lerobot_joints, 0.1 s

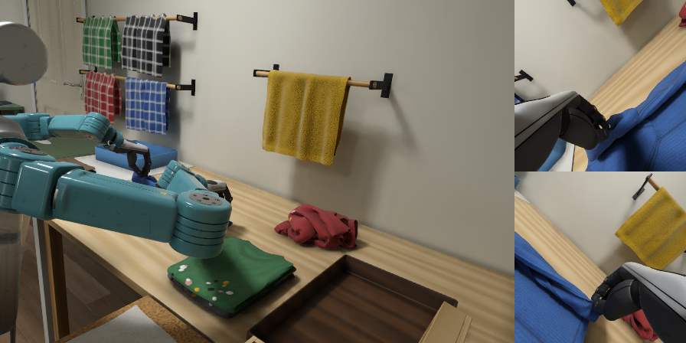R joints 92 59 -83 124 -159 68 -102, 628 -236 51, 39 0 -92, 92 -2 39, 0, tips 13 44 122, 21 53 124, 3 53 124. L joints 100 34 -79 119 36 -90 79, 603 97 87, 23 0 -97, -97 2 -23, 0, tips 15 -43 122, 21 -54 125, 4 -53 123. Torso joints 116. Base. Camera -78 -877 462, 77 57 -28, 61 -79 8
{"right_j1.pos": 92.3, "right_j2.pos": 59.4, "right_j3.pos": -82.8, "right_j4.pos": 123.7, "right_j5.pos": -158.9, "right_j6.pos": 67.7, "right_j7.pos": -101.8, "right_grip.pos": 0, "right_thumb_x.pos": 13.3, "right_thumb_y.pos": 44.3, "right_thumb_z.pos": 122.2, "right_index_x.pos": 20.9, "right_index_y.pos": 53.1, "right_index_z.pos": 124.2, "right_middle_x.pos": 2.8, "right_middle_y.pos": 53.2, "right_middle_z.pos": 124.3, "left_j1.pos": 99.8, "left_j2.pos": 34.1, "left_j3.pos": -79.1, "left_j4.pos": 118.9, "left_j5.pos": 36.4, "left_j6.pos": -90.0, "left_j7.pos": 78.7, "left_grip.pos": 0, "left_thumb_x.pos": 15.0, "left_thumb_y.pos": -43.1, "left_thumb_z.pos": 122.5, "left_index_x.pos": 21.4, "left_index_y.pos": -53.9, "left_index_z.pos": 124.9, "left_middle_x.pos": 3.9, "left_middle_y.pos": -53.5, "left_middle_z.pos": 123.4, "t1.pos": 115.7, "forward.pos": 0.0, "left.pos": 0.0, "turn_left.pos": 0.0}

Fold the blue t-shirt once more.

{"right_j1.pos": 98.0, "right_j2.pos": 59.9, "right_j3.pos": -91.3, "right_j4.pos": 125.3, "right_j5.pos": -162.2, "right_j6.pos": 67.1, "right_j7.pos": -96.0, "right_grip.pos": 0, "right_thumb_x.pos": 20.5, "right_thumb_y.pos": 75.9, "right_thumb_z.pos": 104.0, "right_index_x.pos": 18.9, "right_index_y.pos": 30.2, "right_index_z.pos": 112.2, "right_middle_x.pos": 4.4, "right_middle_y.pos": 42.6, "right_middle_z.pos": 119.0, "left_j1.pos": 98.4, "left_j2.pos": 34.9, "left_j3.pos": -80.3, "left_j4.pos": 122.7, "left_j5.pos": 33.4, "left_j6.pos": -91.3, "left_j7.pos": 81.3, "left_grip.pos": 0, "left_thumb_x.pos": 17.2, "left_thumb_y.pos": -53.0, "left_thumb_z.pos": 118.5, "left_index_x.pos": 20.3, "left_index_y.pos": -46.3, "left_index_z.pos": 121.7, "left_middle_x.pos": 4.1, "left_middle_y.pos": -52.2, "left_middle_z.pos": 123.1, "t1.pos": 115.1, "forward.pos": 0.0, "left.pos": 0.1, "turn_left.pos": 0.0}
